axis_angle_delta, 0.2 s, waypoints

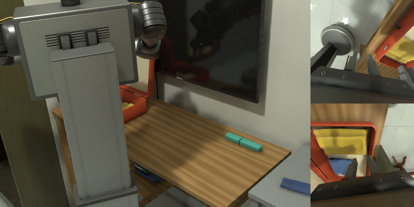R 584 -101 931, 23 11 -97, -64 76 -7, 30. L 487 44 931, -7 -19 -98, 68 -72 9, 30. Base. Camera -1174 66 1727, 87 -22 -44, -28 -96 -7

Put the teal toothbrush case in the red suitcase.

right position: -2.0 -2.0 0.3; rotation: 0.04 -0.11 -0.99 0.6; gripper: 7.0
left position: -0.5 0.1 0.2; rotation: -0.38 0.14 0.91 2.7
base: 0.0 0.0 0.0
